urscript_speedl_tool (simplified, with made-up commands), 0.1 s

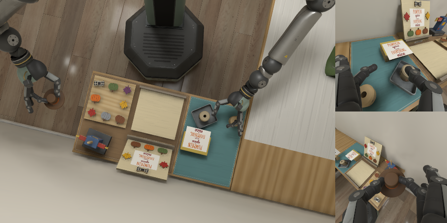R -400 1073 116, 32 68 -66, -90 -1 -44, 26, tips 0 -22 144, 23 78 145, 0 22 146, -23 78 145. L 247 1349 46, -56 49 -67, -78 -1 63, 63, tips 0 41 145, 23 -98 133, 0 -39 146, -23 -100 132. Base. Camera 1454, 1 100 6, 100 -1 0

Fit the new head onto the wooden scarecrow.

right: speedl(in_tool([0.000, 0.000, 0.000, 0.00, 0.00, 0.00]), a=5)
right: rq_move(232)
right: set_thumb([0.000, 0.000, 0.000])
right: set_index([0.000, 0.000, 0.000])
right: set_middle([0.000, 0.000, 0.000])
right: set_ring([0.000, 0.000, 0.000])
left: speedl(in_tool([-0.106, -0.135, -0.138, 0.26, -0.20, -0.14]), a=5)
left: rq_move(127)
left: set_thumb([0.000, 0.000, 0.000])
left: set_index([0.000, 0.000, 0.000])
left: set_middle([0.000, 0.000, 0.000])
left: set_ring([0.000, 0.000, 0.000])
set_base([0.000, 0.000, 0.00])
